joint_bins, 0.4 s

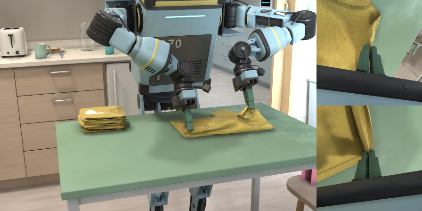R joints 111 24 -123 114 -135 66 18, 476 -107 35, 48 -2 -88, 88 0 48, 3. L joints 105 37 -108 124 45 -77 7, 458 138 82, 47 0 -88, 88 0 47, 4. Torso joints 454. Base. Camera 1698 -567 469, -93 26 -26, 28 96 -2

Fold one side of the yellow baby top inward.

120 126 123 139 93 145 151 0 111 128 115 149 78 110 157 14 128 128 128 128
